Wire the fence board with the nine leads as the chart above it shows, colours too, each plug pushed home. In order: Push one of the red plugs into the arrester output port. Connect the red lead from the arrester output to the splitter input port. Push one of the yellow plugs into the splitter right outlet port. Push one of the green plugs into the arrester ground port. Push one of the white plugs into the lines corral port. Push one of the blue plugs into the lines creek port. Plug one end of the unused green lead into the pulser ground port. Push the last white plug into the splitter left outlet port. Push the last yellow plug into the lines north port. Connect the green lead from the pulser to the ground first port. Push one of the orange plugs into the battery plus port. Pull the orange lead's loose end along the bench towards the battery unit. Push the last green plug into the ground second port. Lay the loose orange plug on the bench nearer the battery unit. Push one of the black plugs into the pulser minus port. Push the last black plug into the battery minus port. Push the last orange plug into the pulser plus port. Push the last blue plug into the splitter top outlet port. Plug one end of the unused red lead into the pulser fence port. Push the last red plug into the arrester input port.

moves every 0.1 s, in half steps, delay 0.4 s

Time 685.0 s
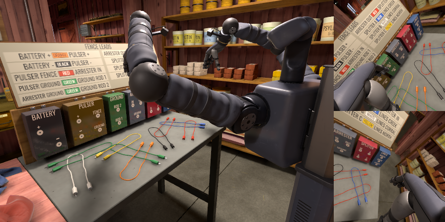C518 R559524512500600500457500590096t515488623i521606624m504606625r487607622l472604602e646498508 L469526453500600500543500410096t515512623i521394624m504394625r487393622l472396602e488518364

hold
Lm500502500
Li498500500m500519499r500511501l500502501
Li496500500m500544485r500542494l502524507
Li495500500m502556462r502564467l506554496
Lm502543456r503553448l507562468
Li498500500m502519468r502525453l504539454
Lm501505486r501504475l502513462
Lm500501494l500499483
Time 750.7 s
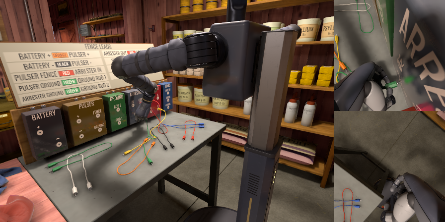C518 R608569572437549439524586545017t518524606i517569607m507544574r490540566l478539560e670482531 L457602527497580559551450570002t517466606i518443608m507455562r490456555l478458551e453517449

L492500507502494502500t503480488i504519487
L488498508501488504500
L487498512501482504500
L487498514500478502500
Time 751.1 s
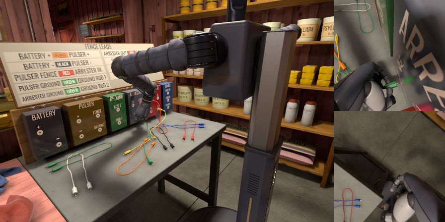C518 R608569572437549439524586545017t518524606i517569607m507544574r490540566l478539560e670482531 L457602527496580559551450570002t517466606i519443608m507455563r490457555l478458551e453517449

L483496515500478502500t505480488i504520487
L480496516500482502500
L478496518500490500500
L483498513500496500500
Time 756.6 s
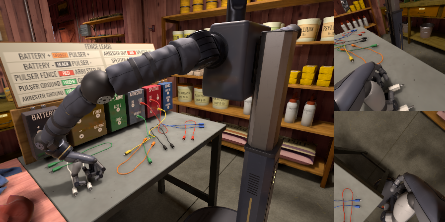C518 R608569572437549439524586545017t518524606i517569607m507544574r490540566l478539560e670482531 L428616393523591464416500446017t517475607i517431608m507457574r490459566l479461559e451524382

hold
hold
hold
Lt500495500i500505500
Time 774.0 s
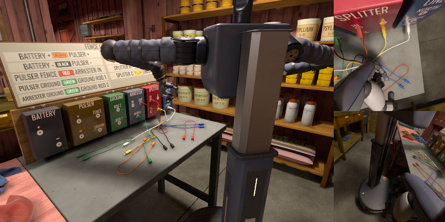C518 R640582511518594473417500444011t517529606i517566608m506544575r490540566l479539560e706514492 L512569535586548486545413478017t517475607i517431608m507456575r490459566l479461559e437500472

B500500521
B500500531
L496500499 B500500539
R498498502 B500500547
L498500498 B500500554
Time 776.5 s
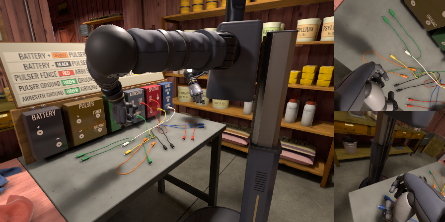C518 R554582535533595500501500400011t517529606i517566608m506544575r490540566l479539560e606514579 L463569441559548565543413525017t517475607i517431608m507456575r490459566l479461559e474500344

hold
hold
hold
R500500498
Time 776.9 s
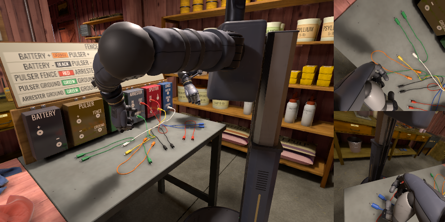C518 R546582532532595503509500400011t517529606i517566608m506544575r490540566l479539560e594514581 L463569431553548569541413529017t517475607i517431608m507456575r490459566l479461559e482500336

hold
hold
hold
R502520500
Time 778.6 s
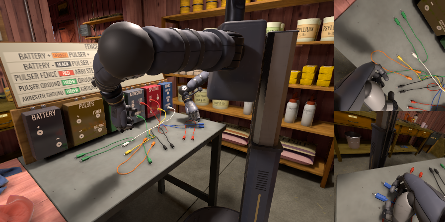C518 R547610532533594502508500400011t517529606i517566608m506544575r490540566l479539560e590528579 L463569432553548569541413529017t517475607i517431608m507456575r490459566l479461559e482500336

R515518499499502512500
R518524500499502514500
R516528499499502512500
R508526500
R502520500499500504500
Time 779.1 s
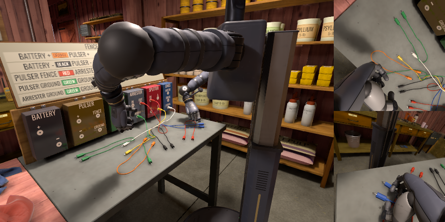C518 R548611532531595503508500400015t517526606i517568608m506544575r490540566l479539560e591527579 L463569432553548569541413529017t517475607i517431608m507456575r490459566l479461559e482500336

R500510500
hold
R500500500
hold
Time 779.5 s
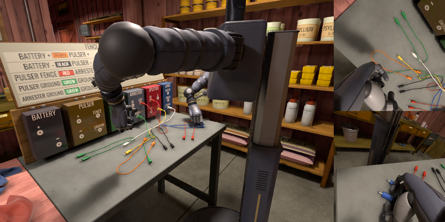C518 R551617532523597502506500400016t517525606i517568608m506544575r490540566l479539560e594525578 L463569432553548569541413529017t517475607i517431608m507456575r490459566l479461559e482500336

Rt500504500i500496500
Rt500505500i500495500
hold
Rt500503500i500495500
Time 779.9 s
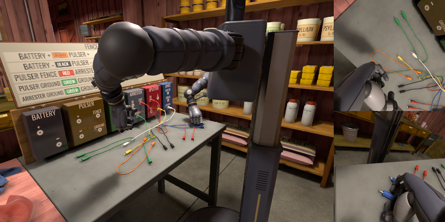C518 R551618532522598501507500400016t517525606i517568608m506544575r490540566l479539560e594526578 L463569432553548569541413529017t517475607i517431608m507456575r490459566l479461559e482500336

Ri501495500
Rt500502500i501495500
Rt500502500i501495500
Rt500503500i500495500
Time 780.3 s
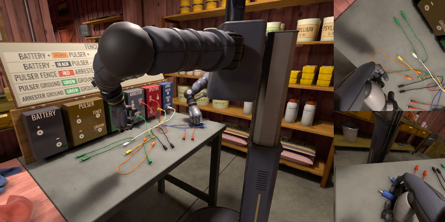C518 R551618532522598502507500400010t517529606i518564608m506544575r490540566l479539560e594526578 L463569432553548569541413529017t517475607i517431608m507456575r490459566l479461559e482500336

Rt500501500i500499500
Rt501503497i501496497m500500499r500500499l500500499
Rt501508495i502492494m500500497r500500497l500500497
Rt501511494i502489493l501500497
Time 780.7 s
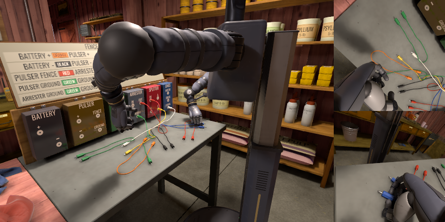C518 R551618532522598502507500400005t517531607i518560608m506544575r490540566l479539560e594526578 L463569432553548569541413529017t517475607i517431608m507456575r490459566l479461559e482500336

Rm500500497r500500497
Rt501511496i502488495m500500497r500500497l501501498
Rm500500497l500500498
Ri502488494m500500497r500500497l500500498
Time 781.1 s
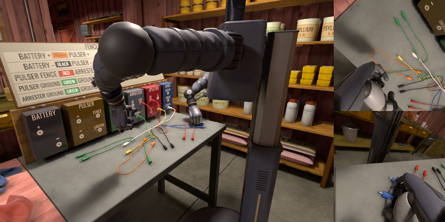C518 R551618532522598502507500400002t518533605i519558607m506544573r490540565l478539558e594526578 L463569432553548569541413529017t517475607i517431608m507456575r490459566l479461559e482500336

Rt501511495i502488493m500500497r500500497l500500498
hold
Rm500500497r500501497l500501498
R500498500t502513493i503486491m500500497l500501498
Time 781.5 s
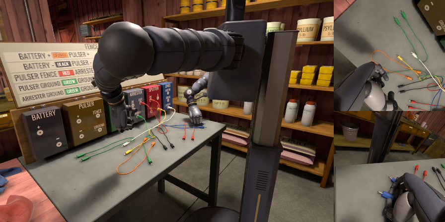C518 R551618532522598502507500400001t518534606i519557608m507544570r490540561l479540555e594526578 L463569432553548569541413529017t517475607i517431608m507456575r490459566l479461559e482500336

R500488500500496498500t502518489i504482487
R500476500502490498500t503519488i505481486m500501498r500501499l500501499
R498458502505482497500t503520488i505480486l500501499
R495440503507472497500t503520489m500501499r499502499
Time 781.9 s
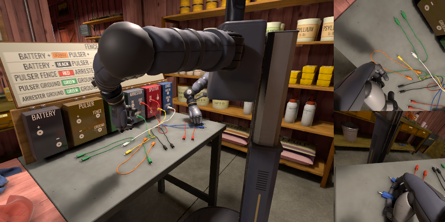C518 R551618532522598502507500400001t517534606i518557608m507544566r490540558l479540553e594526578 L463569432553548569541413529017t517475607i517431608m507456575r490459566l479461559e482500336

R490434510511460498500
R484436517513452499500
R476446526512450501500
R475460532512448501500
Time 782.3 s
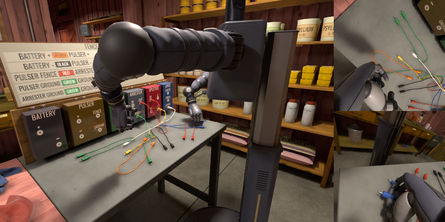C518 R551614532523597504512501401001t517535605i519557608m507544564r490541557l478541551e593525579 L463569432553548569541413529017t517475607i517431608m507456575r490459566l479461559e482500336

R475472533512448501500
R474480535512448502500
R472486535511448504500
R473490533511450506500
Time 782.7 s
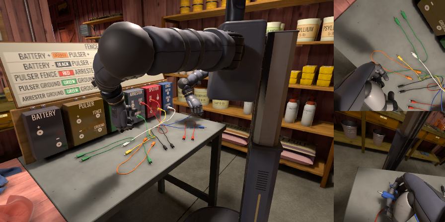C518 R547599537519596520546510412001t517535605i519557608m507545563r490543556l478542551e589525580 L463569432553548569541413529017t517475607i517431608m507456575r490459566l479461559e482500336

R475494533511450508500
R475498533509448508500
R474498535509448508500
R474498535508450510500
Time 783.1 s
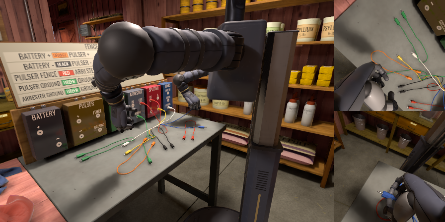C518 R541594545506594533576518437001t517535605i519557608m507545563r490543556l478542551e582528579 L463569432553548569541413529017t517475607i517431608m507456575r490459566l479461559e482500336

R474498535506450511500
R474498537506448511500
R476496538506448511500
R474494537503450513500
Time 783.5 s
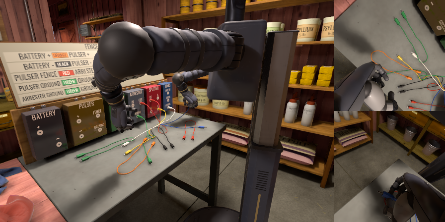C518 R534593553486591538592526472001t517535605i519557608m507545563r490543556l478542551e580528579 L463569432553548569541413529017t517475607i517431608m507456575r490459566l479461559e482500336

R474492535501450513500
R474492537499450512500
R471492539498450512500
R467494542498450512500
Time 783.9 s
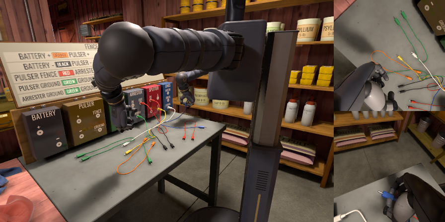C518 R528593561464588532593534510001t517535605i519557608m507545563r490543556l478542551e583524580 L463569432553548569541413529017t517475607i517431608m507456575r490459566l479461559e482500336

R462498543498454512500
R458502542498460510500
R460506536498468508500
R468508528497478505500
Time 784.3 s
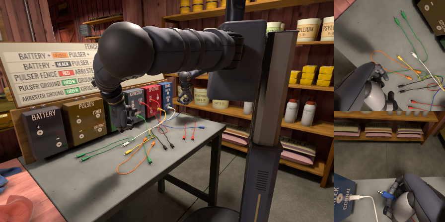C518 R521591568447584515580543543001t517535605i519557608m507545563r490543556l478542551e591516581 L463569432553548569541413529017t517475607i517431608m507456575r490459566l479461559e482500336

R483504515497488504500
R495500505500496502500
hold
hold
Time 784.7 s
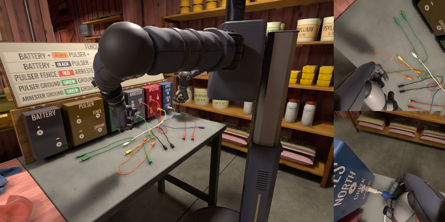C518 R513591576440580498562548562001t517535605i519557608m507545563r490543556l478542551e595511581 L463569432553548569541413529017t517475607i517431608m507456575r490459566l479461559e482500336

R495502503497496495500
R490502510493494492500
R485502513492492490500
R485502513492492490500
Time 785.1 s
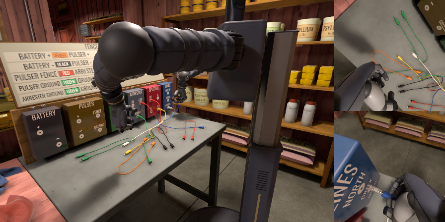C518 R509592578438578492556550566001t517535605i519557608m507545563r489543556l478542551e595511581 L463569432553548569541413529017t517475607i517431608m507456575r490459566l479461559e482500336

R483500513493492492500
R485500511495494495500
R488500510497496495500
R490500508
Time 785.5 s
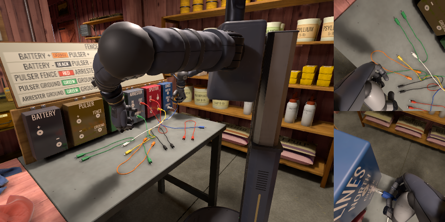C518 R508593580443581487556550566001t517535605i519557608m507545563r489543556l478542551e594512581 L463569432553548569541413529017t517475607i517431608m507456575r490459566l479461559e482500336

Rt503519489i505479485
R495498503
hold
hold
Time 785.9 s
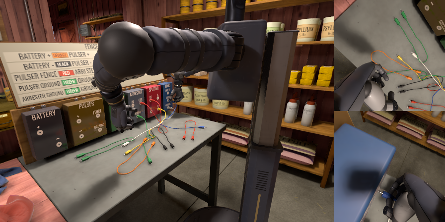C518 R505593582448583481555550567001t517535605i519557608m507545563r489543556l478542551e591514582 L463569432553548569541413529017t517475607i517431608m507456575r490459566l479461559e482500336

R493498505501504504500
R491498506503510505500
R488498508505520505500
R486498507505526503500
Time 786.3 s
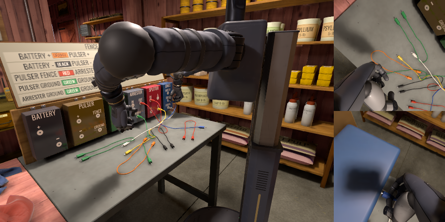C518 R505593582448583481555550567001t517535605i519557607m507545563r490543556l478542551e590515582 L463569432553548569541413529017t517475607i517431608m507456575r490459566l479461559e482500336

R483496511505532503500
R479496514505534503500e471516500
R476496515502524500500e473512501
R476494517500514498500t506520489i505480487e475508501
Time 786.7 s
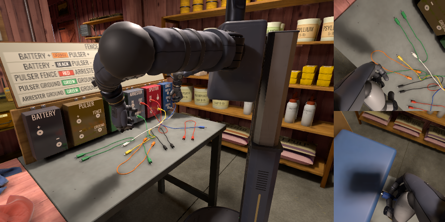C518 R503593583444582488561550562001t516535605i519557607m507545563r490543556l478542551e590516582 L463569432553548569541413529017t517475607i517431608m507456575r490459566l479461559e482500336

R476496517
R478496516
hold
R486500509500500502500
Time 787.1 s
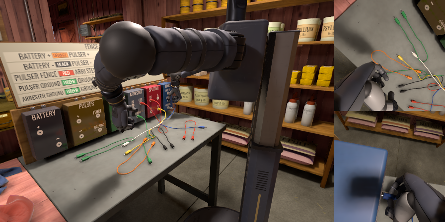C518 R502593584443582500571549550001t513535605i519557607m507545563r490543556l478542551e585518582 L464569431553548569541413529017t517475607i517431608m507456575r490459566l479461559e482500336

hold
hold
R493500503t506514493i503484491
R499500496t502505498i501494498
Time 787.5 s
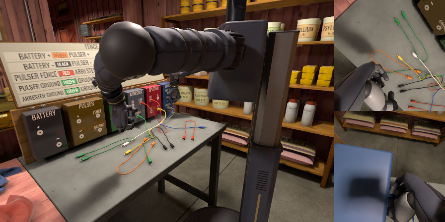C518 R501592585444583502573548548000t512536605i518557608m507545563r489543556l478542551e584519582 L463569431553548569541413529017t517475607i517431608m507456575r490459566l479461559e482501336

R501500494t500499500i500501500
R504498493t499498500i499501499
R517484489501492496500t499496501i499502499
R535468481502480492500t499495501i499503499
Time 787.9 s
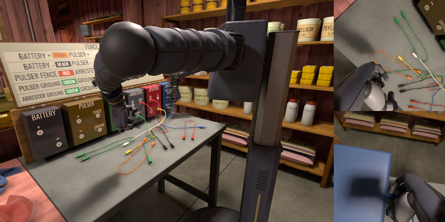C518 R501592585444583502573549548000t512536605i519557608m507545563r489543556l478542551e584519582 L463569432553548569541413529017t517475607i517431608m507456575r490459566l479461559e482501336

R548456457504470491500t502490501i499510499m500499505r500498504l501498502
R551454431504464489500t504493500m500500506r500499504l501497504
R542462407504464489500t504496500i499506500m500500506r500498507l500499504
R530474388506466489500t504499500m500500506l500499503
